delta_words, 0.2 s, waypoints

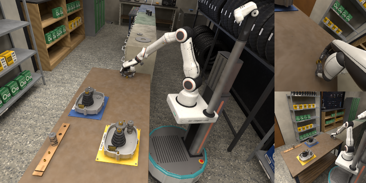R -18 832 1429, -4 100 0, -100 -4 7, 6, tips 24 45 155, 26 83 157, 9 62 98, -14 58 88, -30 57 79. Base. Camera 839, 6 57 82, 100 -10 0

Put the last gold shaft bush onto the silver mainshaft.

R left 1 up 6 near 2 close 6t501508497i501493497m500500498r500501497l500500498 B500500500
